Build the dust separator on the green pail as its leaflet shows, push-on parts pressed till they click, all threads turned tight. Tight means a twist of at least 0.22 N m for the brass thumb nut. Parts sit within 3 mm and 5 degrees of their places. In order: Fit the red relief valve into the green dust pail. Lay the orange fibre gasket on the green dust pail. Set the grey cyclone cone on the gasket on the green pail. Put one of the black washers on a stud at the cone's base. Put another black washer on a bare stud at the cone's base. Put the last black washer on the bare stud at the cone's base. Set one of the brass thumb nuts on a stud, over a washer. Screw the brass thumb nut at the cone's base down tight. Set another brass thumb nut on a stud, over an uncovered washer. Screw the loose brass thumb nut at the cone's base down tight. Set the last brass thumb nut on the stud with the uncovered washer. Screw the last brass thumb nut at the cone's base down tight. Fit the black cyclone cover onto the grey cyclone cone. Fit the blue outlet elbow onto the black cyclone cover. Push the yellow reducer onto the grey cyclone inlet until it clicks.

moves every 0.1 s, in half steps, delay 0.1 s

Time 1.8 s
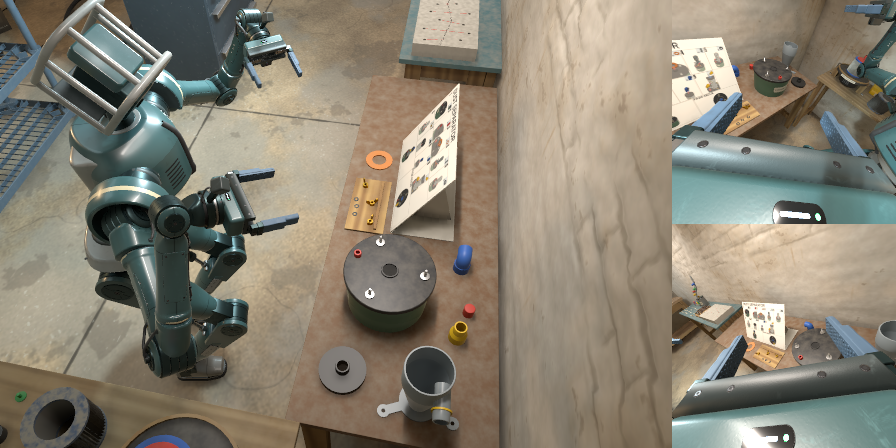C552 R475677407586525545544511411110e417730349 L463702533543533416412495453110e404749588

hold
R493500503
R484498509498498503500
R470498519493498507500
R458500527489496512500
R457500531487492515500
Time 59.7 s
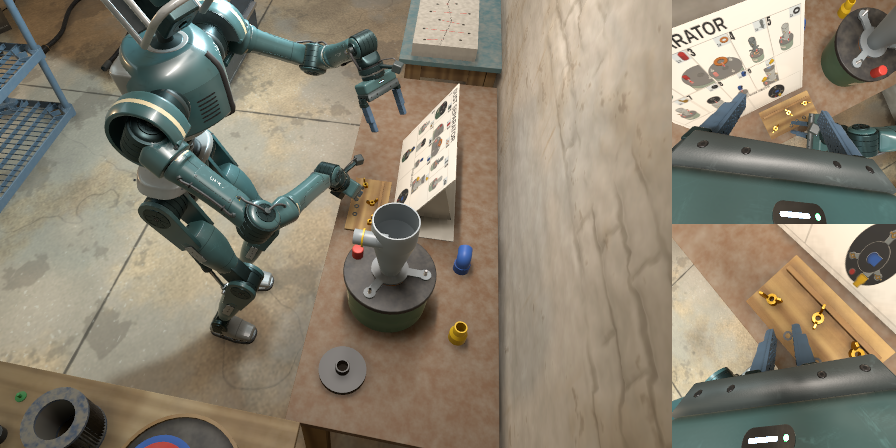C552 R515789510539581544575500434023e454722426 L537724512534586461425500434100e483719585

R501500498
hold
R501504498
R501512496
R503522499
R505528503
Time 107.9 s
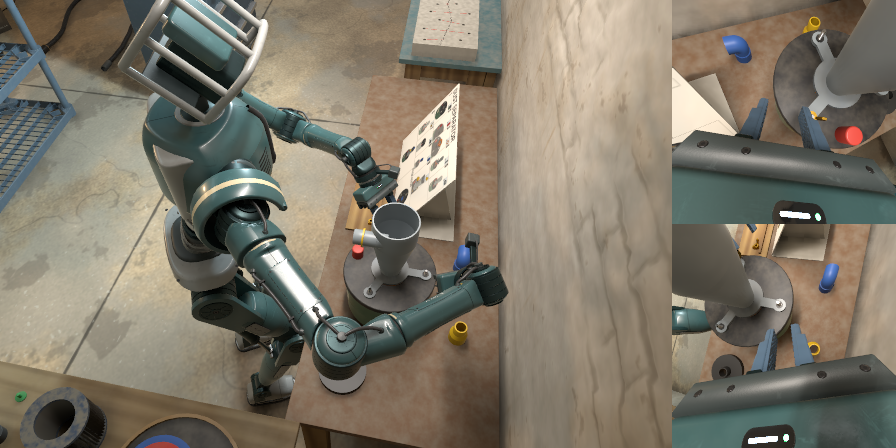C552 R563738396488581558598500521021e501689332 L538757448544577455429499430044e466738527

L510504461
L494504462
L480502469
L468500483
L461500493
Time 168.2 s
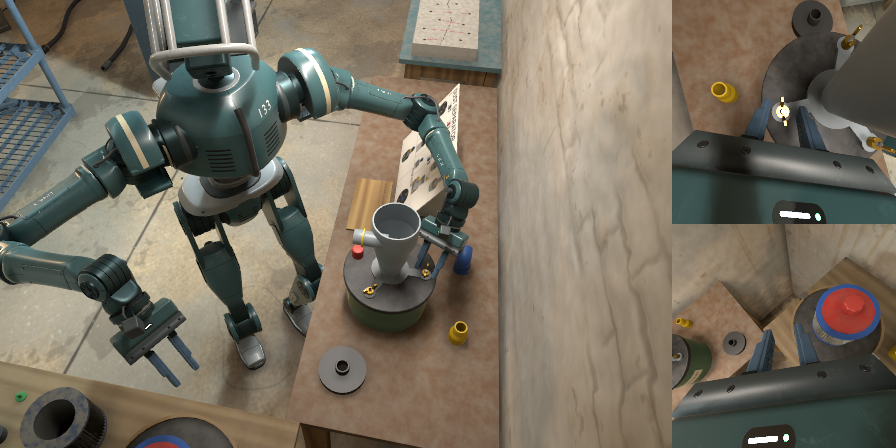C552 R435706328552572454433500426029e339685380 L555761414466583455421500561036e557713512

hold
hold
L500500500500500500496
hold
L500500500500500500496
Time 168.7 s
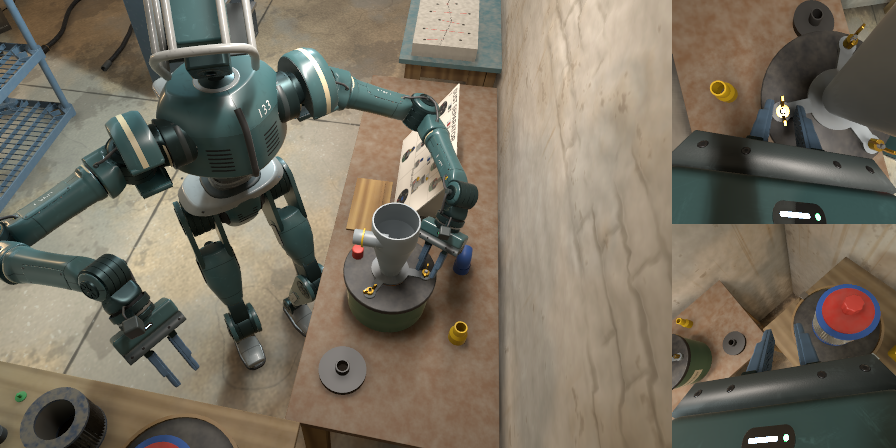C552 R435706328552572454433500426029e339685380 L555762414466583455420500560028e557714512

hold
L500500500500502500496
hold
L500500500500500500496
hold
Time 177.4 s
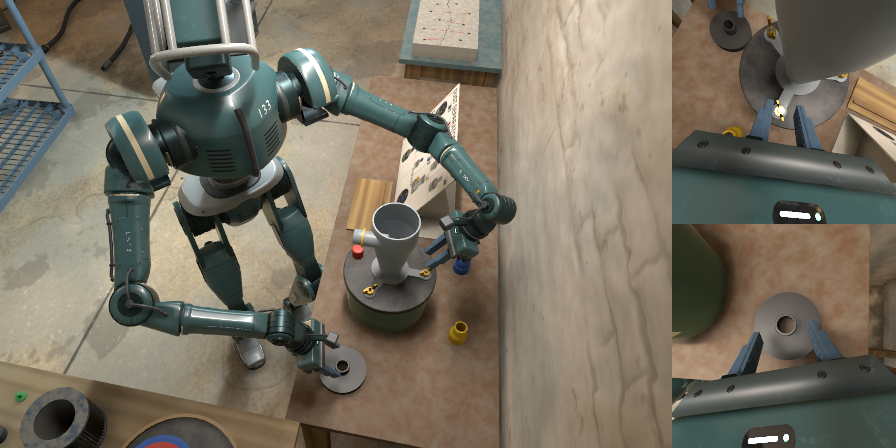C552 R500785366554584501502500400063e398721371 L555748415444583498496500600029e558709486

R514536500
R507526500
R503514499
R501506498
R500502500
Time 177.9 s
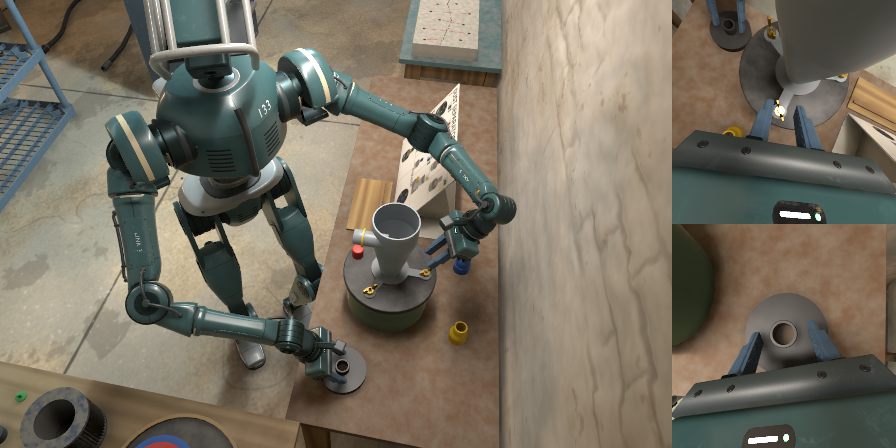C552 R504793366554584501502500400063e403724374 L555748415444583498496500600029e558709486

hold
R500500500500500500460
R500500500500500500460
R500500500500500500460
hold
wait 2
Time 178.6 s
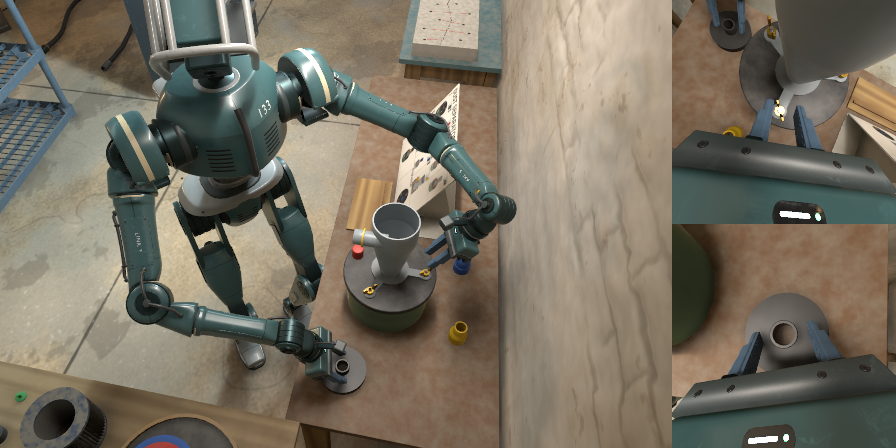C552 R504794366554584501502500400057e403724374 L555748415444583498496500600029e558709486

R500500500500500500460
R500500500500500500460
R500500500500500500465
hold
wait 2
R500494500 L500496510
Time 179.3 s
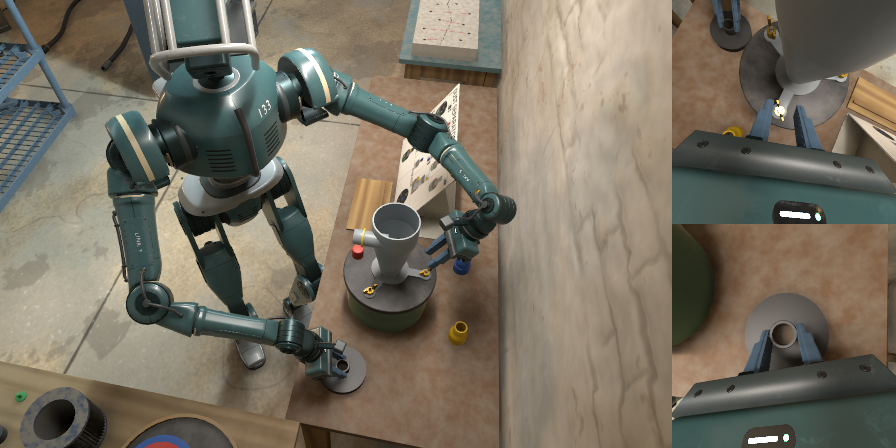C552 R504794366554584501502500400034e403724374 L555748415444583498496500600029e558709486

R498488499 L500490522
R500476500 L500482539e512484542
R500468500 L500478553
R501462498 L500476568
R500462500 L499476577500500500500
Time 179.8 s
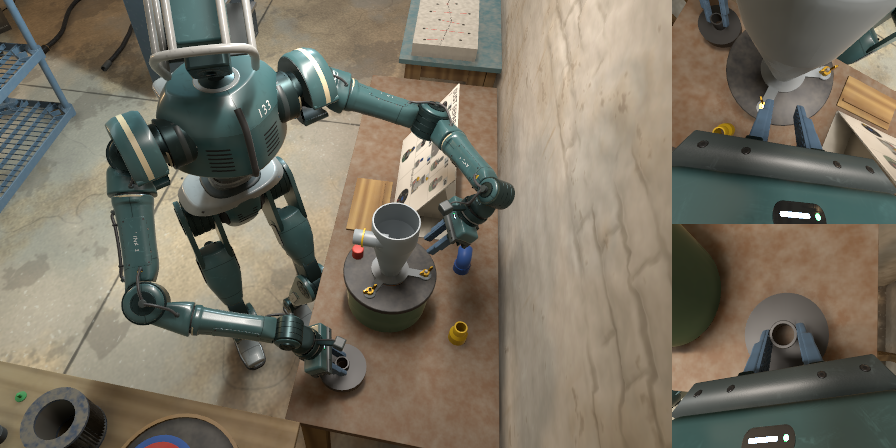C552 R504788366554584501502500400034e402722372 L555744424444583497496500600029e560706494

R500468500 L500482582
R500480500 L500488582
R502492501 L500494575
R500498500 L499498565
L499502548
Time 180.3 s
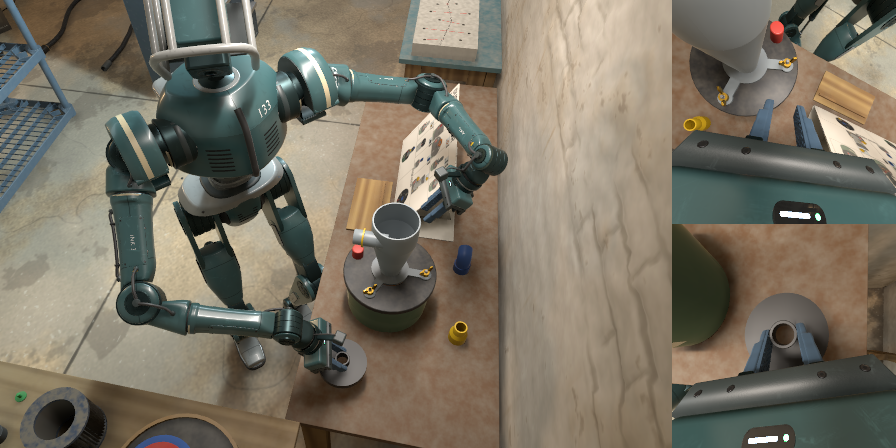C552 R504782366554584501502500400034e401720371 L555740445444583497495501600029e560701516

L500502529
L501500513
hold
hold
L500500500 B500499501
B503495510
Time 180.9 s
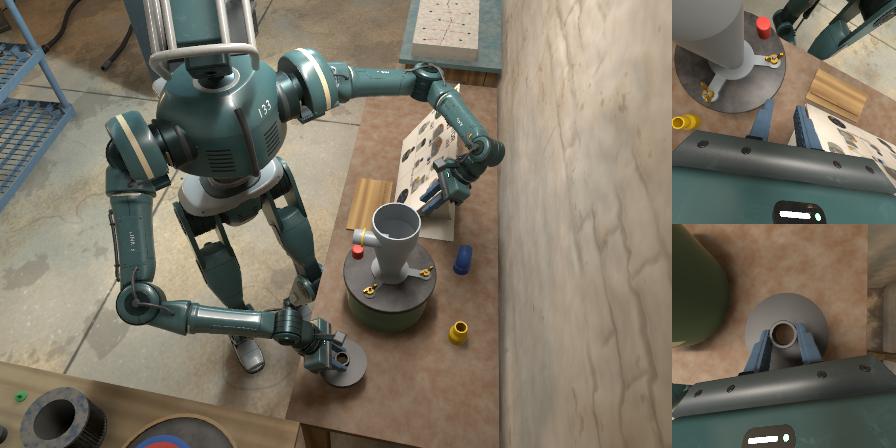C552 R504782366554584501502500400034e401720371 L555741451444583497495500600029e559697523

B508487524
B512480537
B514477542
L500500500 B512480537
B507487523
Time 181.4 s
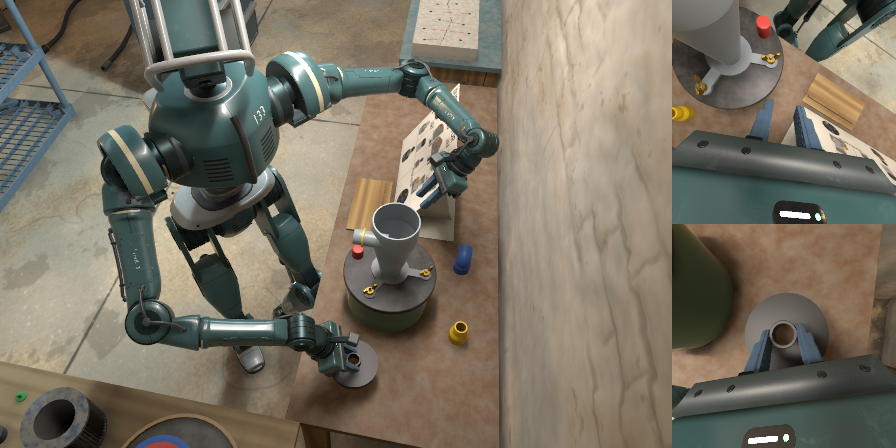C552 R512782366554584507513500401034e408720360 L554740456445583491484500599029e551697527

B504494512
B508493517
B516487533
B522482544
B521482541
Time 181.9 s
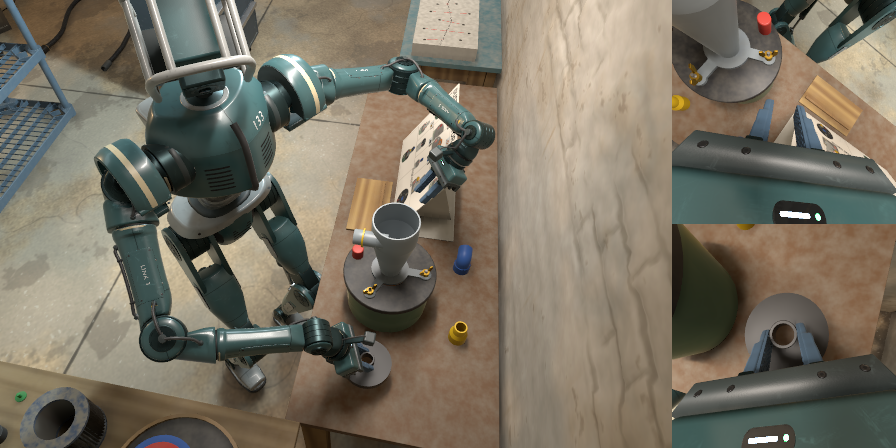C552 R521782366553584512522500403034e417720351 L554741460446583486475500597029e544697530

B513488527
hold
hold
hold
R500500500
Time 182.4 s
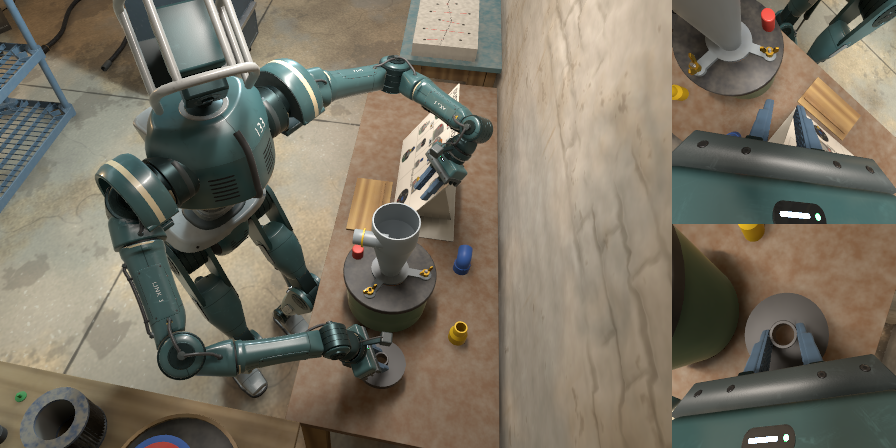C552 R527782366552584516529500404034e427720343 L554741462447583482469500595029e539697532

hold
hold
R497490501
R496476502
R493456503500498500500
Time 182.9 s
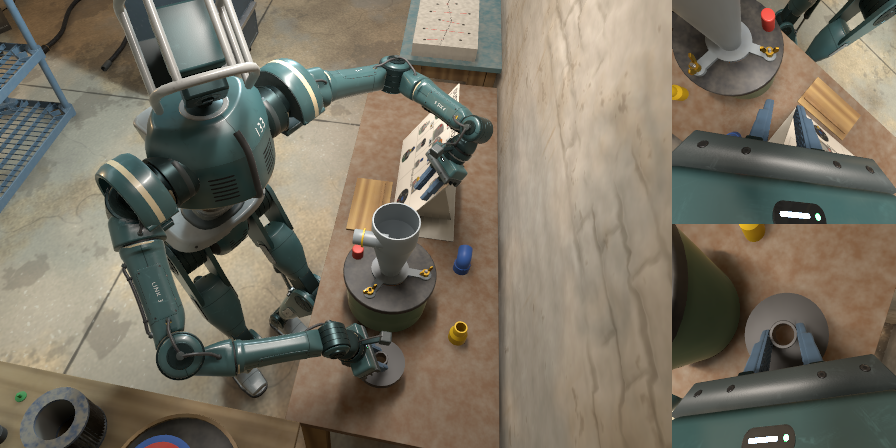C552 R527781366552584516528500404034e426719343 L554741462447583482469500595029e539697532

R491438506500496500500
R487426508500494500500
R488418511500492500500
R487416513500490500500
R488416514500488500500
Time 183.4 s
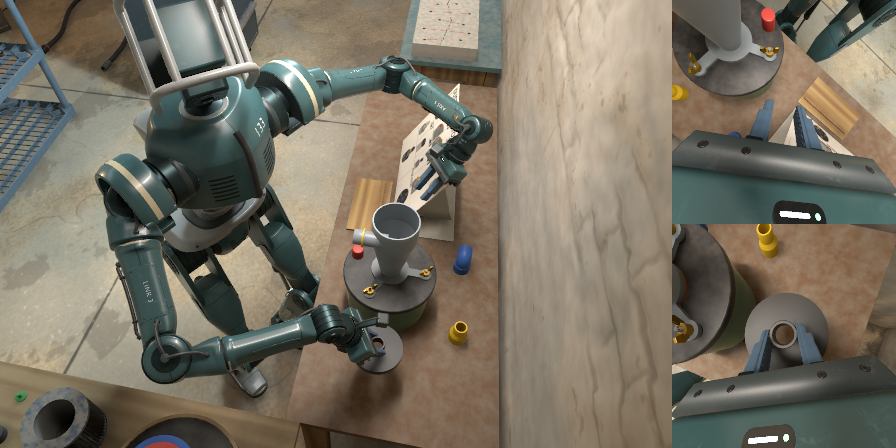C552 R524762368551584518533500406034e424713338 L554741462447583482469500595029e539697532

R489416517502488501500
R489416519502490501500
R490418522500490500500
R490420525500490500500
R491420528500488500500
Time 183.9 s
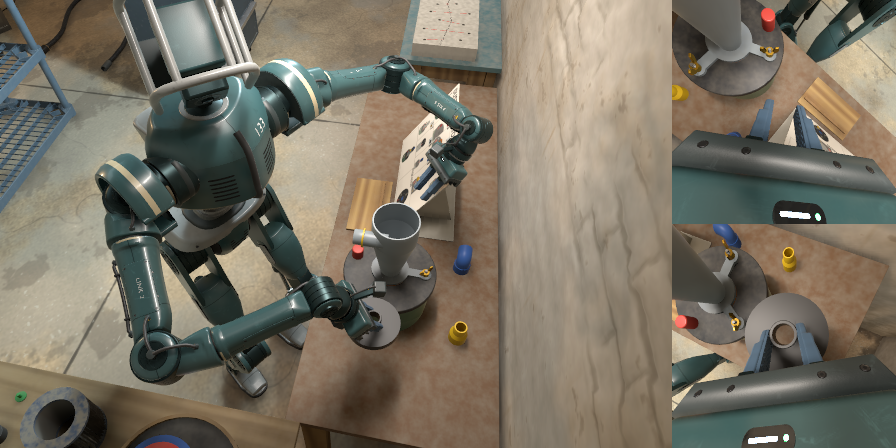C552 R520740374549584523543500410034e423703334 L554741462447583482469500595029e539697532

R493420532500488500500
R495420533500490500500
R495422535500490500500
R497426544500488500500e524460504
R499428548500488500500e529460508
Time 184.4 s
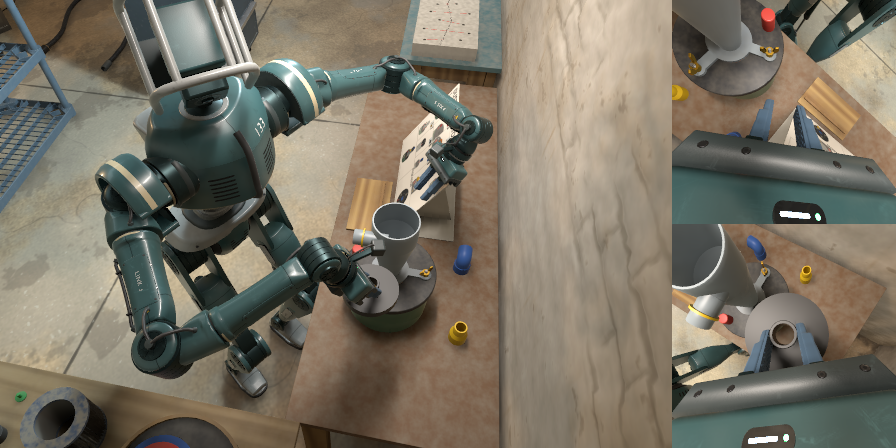C552 R518718383546584528552500415034e428694334 L554741462447583482469500595029e539697532

R502434554500490500500e537460513
R504444561502490501500
R507456568502490501500
R509470572501490498500
R513492569501492498500
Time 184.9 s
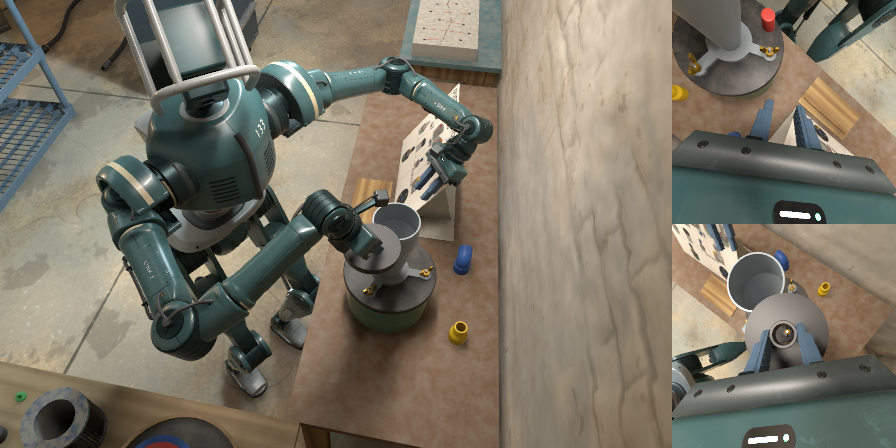C552 R519703399543584533560500420034e438684338 L554741462447583482469500595029e539698532

R514508561500494500500
R512514542
R508512524
R502508511
hold
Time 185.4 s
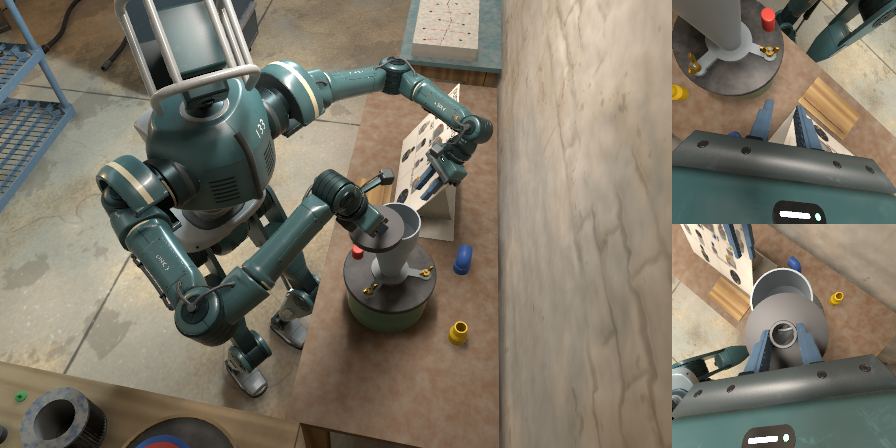C552 R522705411542584534563500422034e447683344 L554741462447583482469500595029e539698532

hold
hold
R505500503
R512500508
R523502516
R529504522
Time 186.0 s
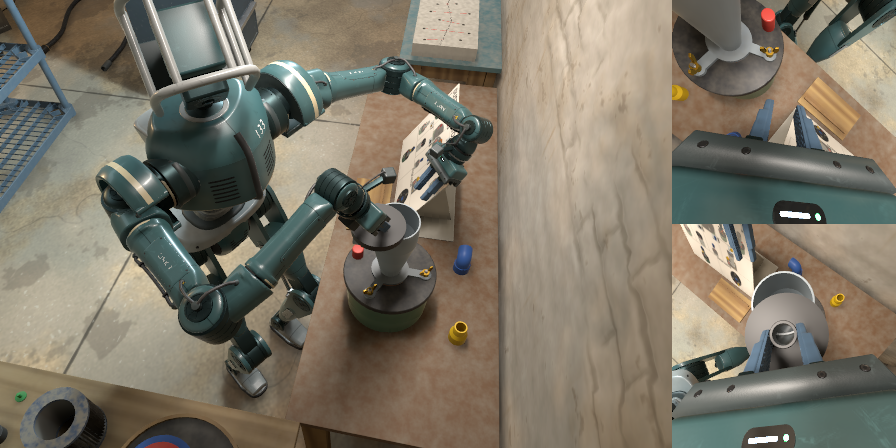C552 R524706412542584534563500422034e448683345 L554741462447583482469500595029e539698532

R534506525
R534506525
R532506524
R527506521
R518510512
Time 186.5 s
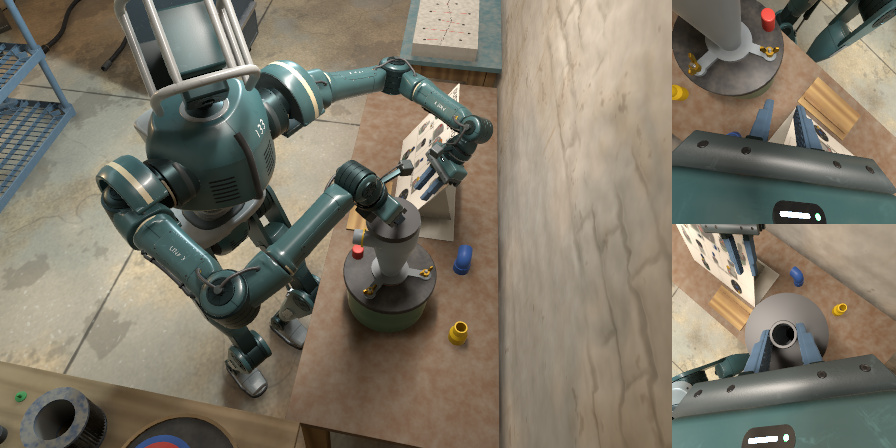C552 R533707419541584534563501422034e455682352 L554741462447583482469500595029e539698532

R510514507
R503520502
R499524502
R500530500
R500534500
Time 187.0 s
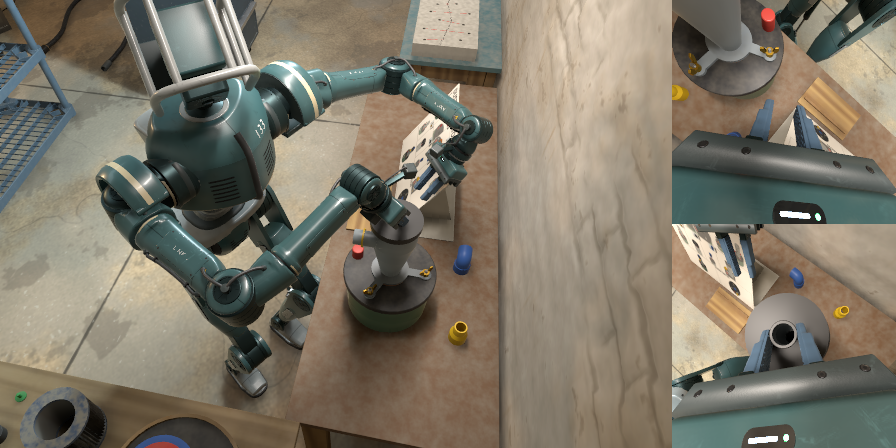C552 R534711420542584534563500422034e457684353 L554741462447583482469500595029e539698532

R502544501
R502550501
R502552501
R502554501
hold
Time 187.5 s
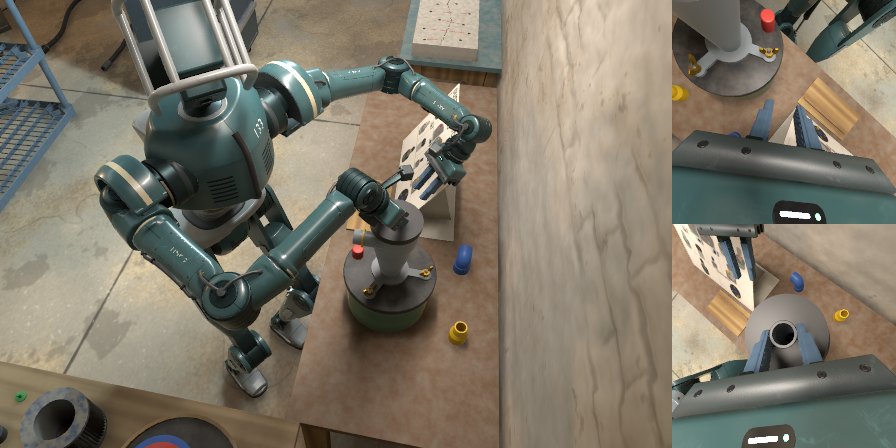C552 R534712420545582536563499423034e456686352 L554740462447583482469500595029e539698532

hold
R502548501
R502542501
R502528501
R502514501
R502504501
R502494501
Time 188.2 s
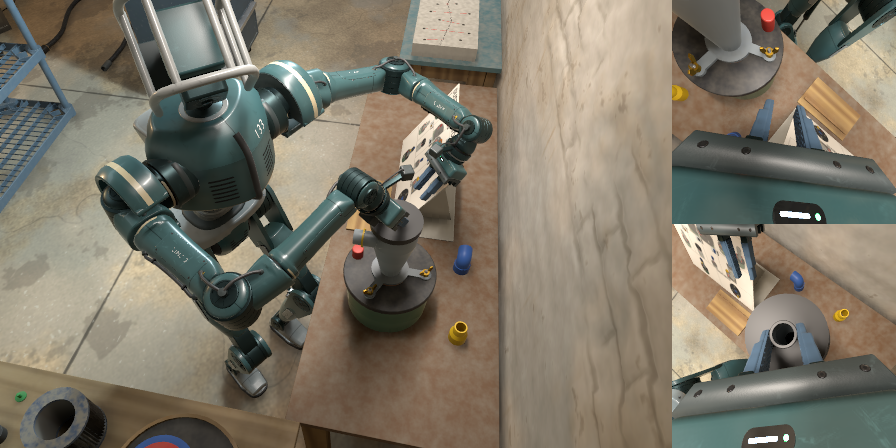C552 R534712420544583535563500423034e456686353 L554741462447583482469500595029e539698532

R502492501
R502490501
hold
hold
R500494500
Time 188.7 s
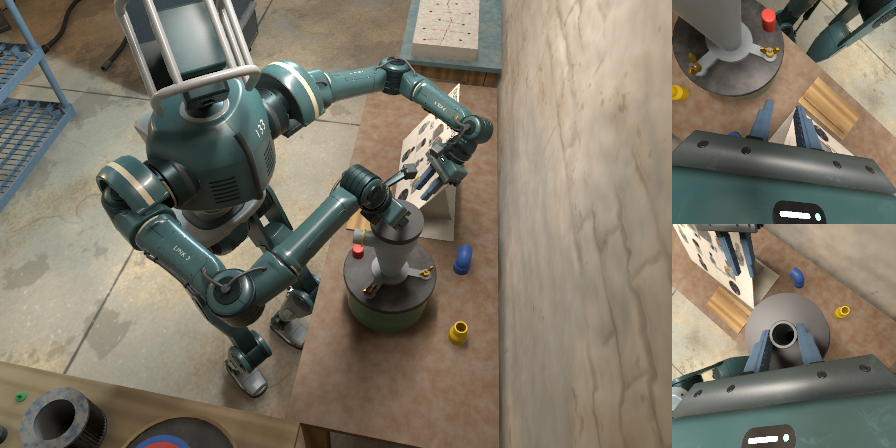C552 R535712421542584534563500423034e457685354 L554740462447583482469500595029e539698532

R500498500500500500520
R500500500
hold
hold
hold
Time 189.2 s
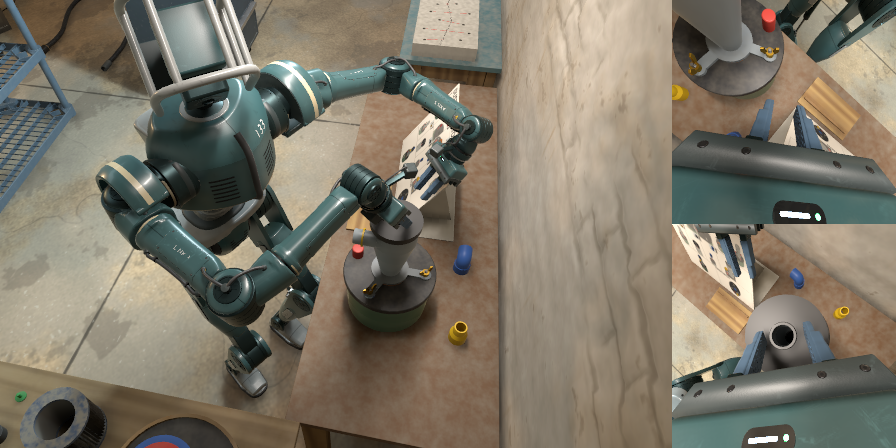C552 R535711421542584534563500423054e457684354 L554741462447583482469500595029e539698532

hold
hold
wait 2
L502490504
L507478507
L514460515
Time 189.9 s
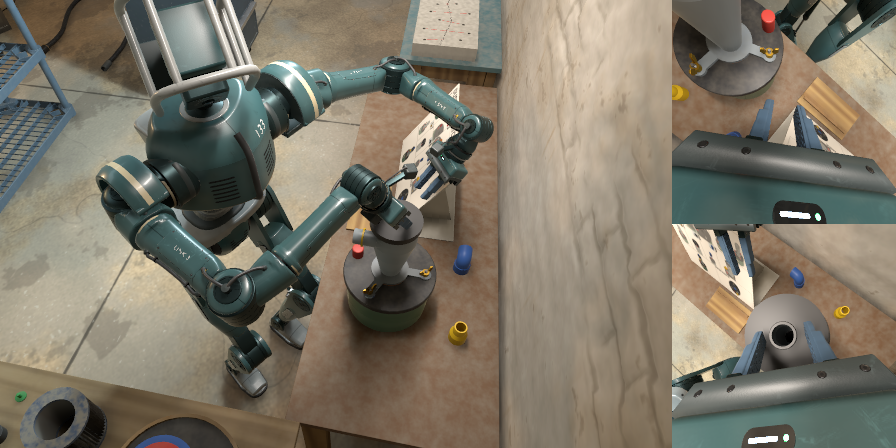C552 R535712421542584534563500423054e457685354 L554739462447583482469500595029e539698532

L521444519
L526430522
L525424520
L516432508e510480490
L501444496e510478490
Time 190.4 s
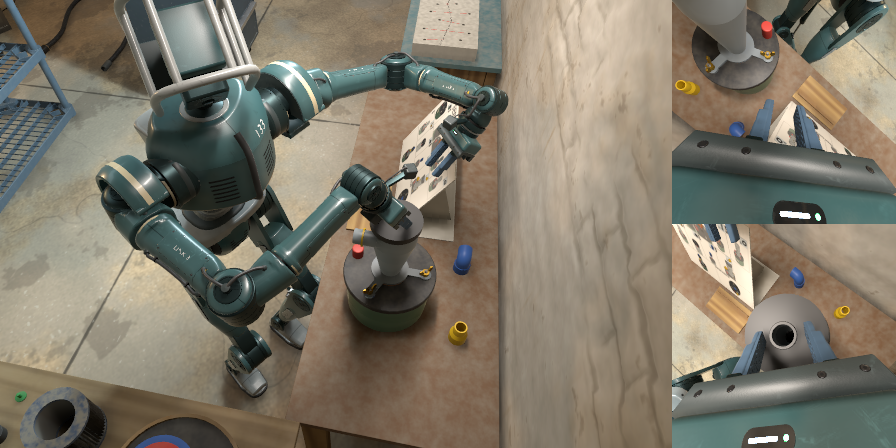C552 R535712421542584534563500423054e457685354 L560722467447583482469501595029e540695531

L482464483e505480496
L470482477
L470496480
L477502484
L487502491
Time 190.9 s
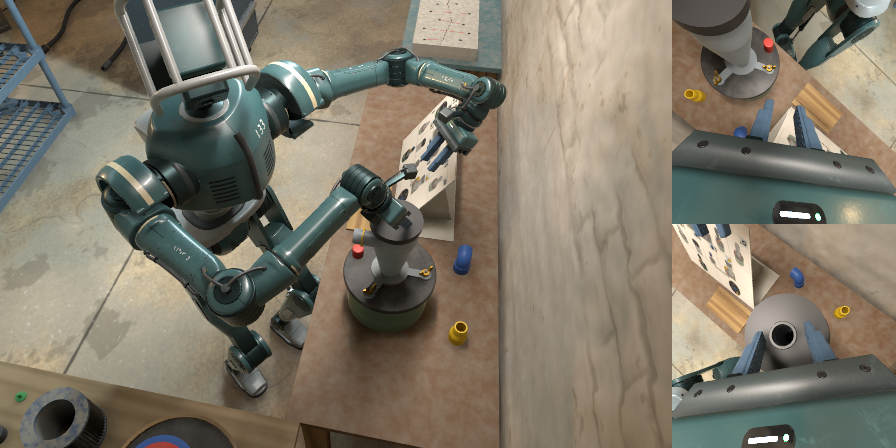C552 R535712421541584534563500423054e457685354 L555715462447583483469500595029e541691530

hold
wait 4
L500502500500498500500
L500502500504494498500
L503502499508490498500
L507502497511486498500
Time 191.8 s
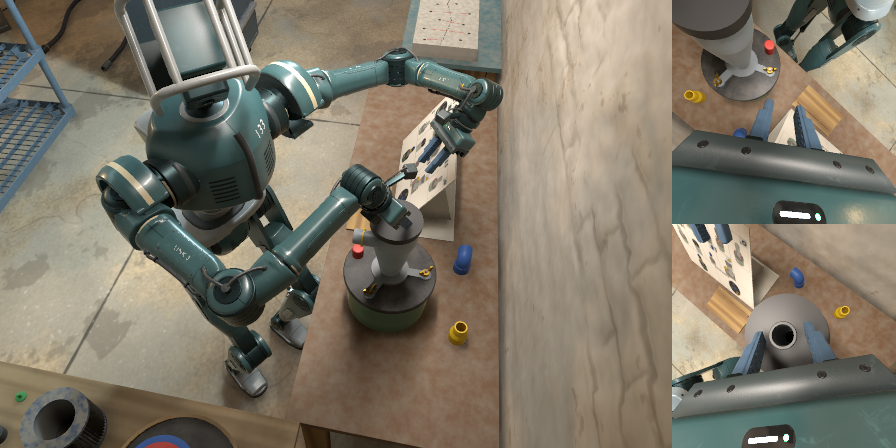C552 R535712421542584534563500423054e457685354 L554716462447583482467499594029e541691530

L509502497515480496500
L509502497519474494500
L511502498522468493500e502486501
L514504497523462491500
L516504499524458490500
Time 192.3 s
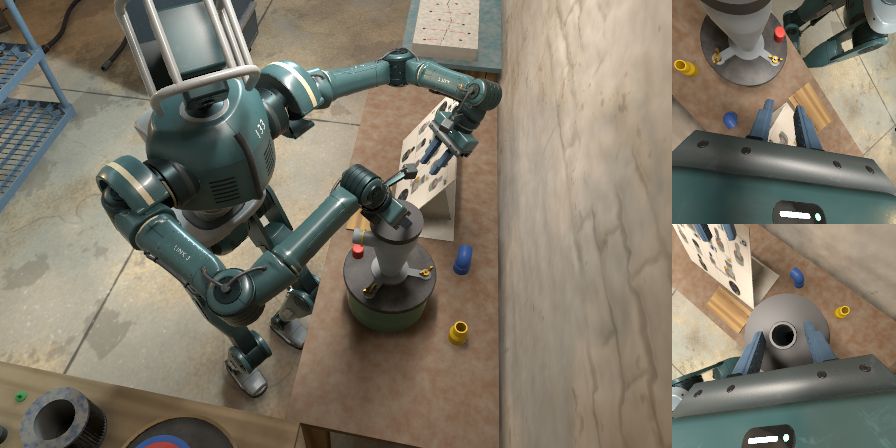C552 R535712421542584534563500423054e457685354 L556717461454588486448487585029e542690529

L517504497525454488500
L519502496525448485500e502488497
L522500496525444485500e503480499
L526498498523440484500e501482498
L527496499520436482500e502490497
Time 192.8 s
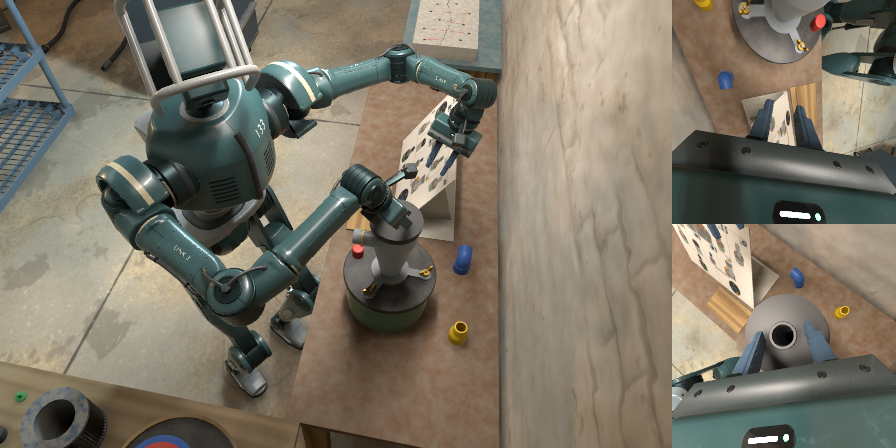C552 R535712421542584534563500423054e457685354 L561717460471595490415479549029e542686529

L527496499518434481500e503486499
L527494499515432479500e502486501
Re501500498 L530490499511430476500e500482500
L530488499509428477500e500484500
L530486499504428476500e499486502
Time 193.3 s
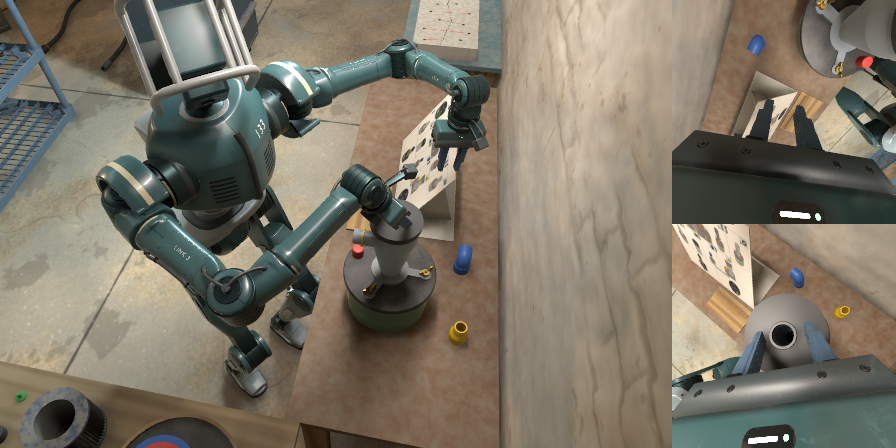C552 R535712421541584534563500423054e457685354 L569716460495600495401494487029e543683528

L530486499500430476500e499484497
L529482500496432473500e498486503
L529480500494434474500e498486503
L527480499490438476500e498484503
L526480501487442477500e498484499
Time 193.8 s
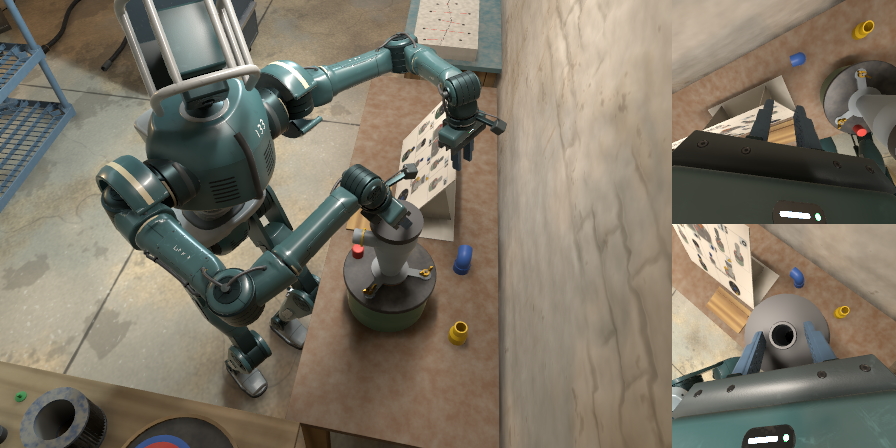C552 R535711421542584534563500423054e457684354 L577711460520598500430514430029e542678528

L523478501486446478500e498486499
L522478500486450478500e498486499
L519480501485454480500e498490503
L518482502484460482500e497492505
L516482501484466484500e497492505
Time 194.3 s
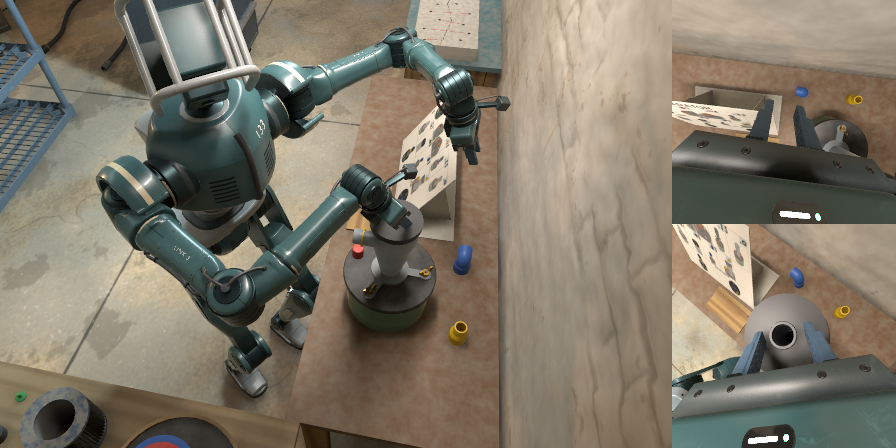C552 R535712420541584534563500423054e457684354 L583706460539592503475513404029e542675528

L513484499486470485500e498494503
L510486500489476488500e499496502
L507490500491482492500e499496502
L504492501493486493500e499498502
L503496499495492497500e499498502
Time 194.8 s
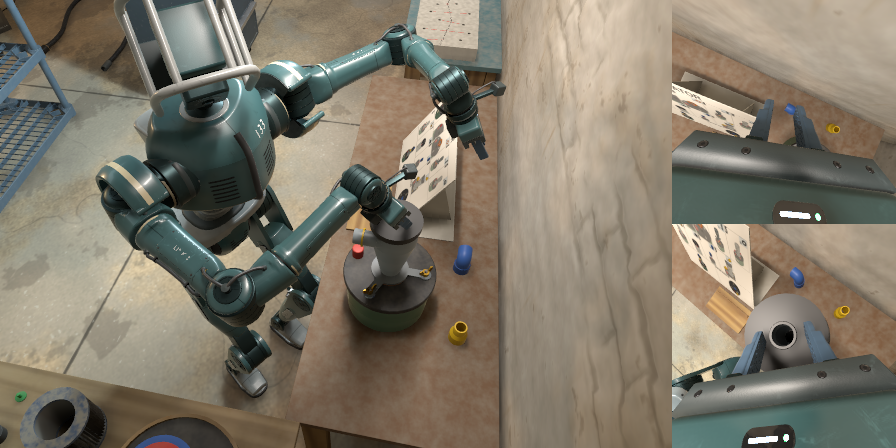C552 R535712421541584534563500423054e457684354 L587702460550587503502503400029e541673529

hold
hold
hold
R498492499 L501508496500496500500
R497480498 L502520489500490500500
R493462493 L505536482501482498500
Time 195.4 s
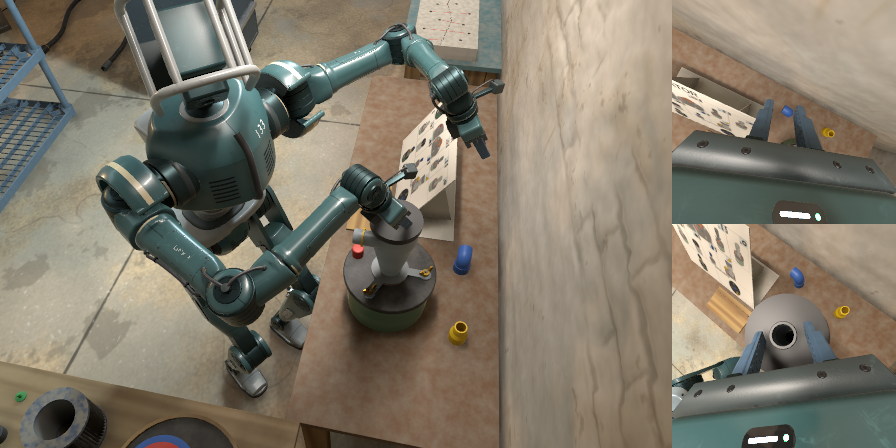C552 R534711421541584534563500423054e457684354 L587702460551586504507500400029e542673529

R487446487 L505550475500474500506
R481430478 L505562472500468500500
R474418470 L504568469500466500509
R467412463 L504570469500464500500
R463412458 L504572469500464500509
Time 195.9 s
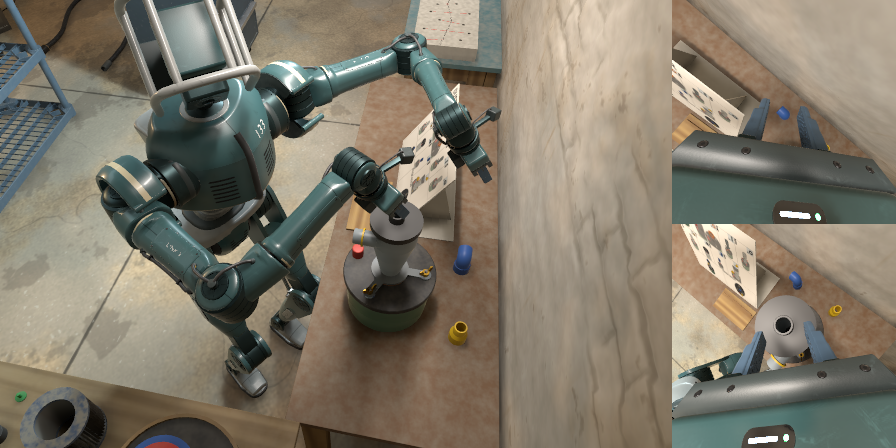C552 R530695416542584534563500423054e454676351 L588716453549586517531501405044e547674518

R463420458 L503572471500464500500e517510439
R467430460 L502572472498464499508
R475450469 L501574474498466499500
R485470480 L502576475500466500508
R494486491 L501576477500464500500
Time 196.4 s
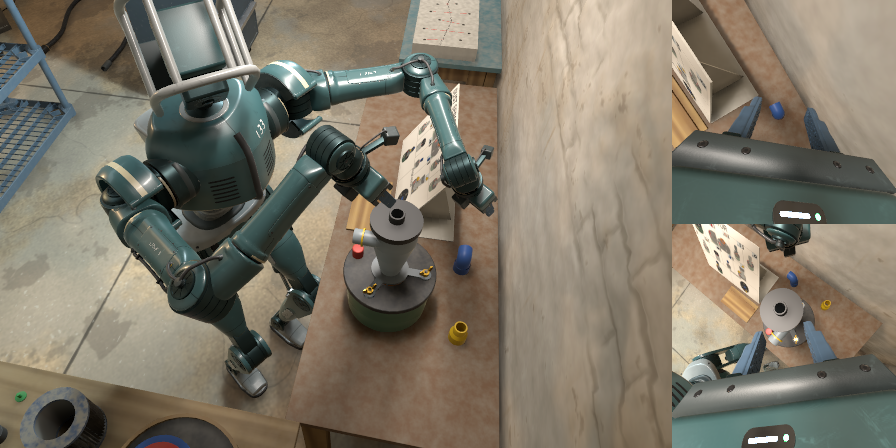C552 R521675406542584534563500423054e447667346 L589736445541586532561501421060e551679501

L499574477500464500503
L497576479498466499500
L499576480498466499500
L498576482500464500500
L497576483500466500500
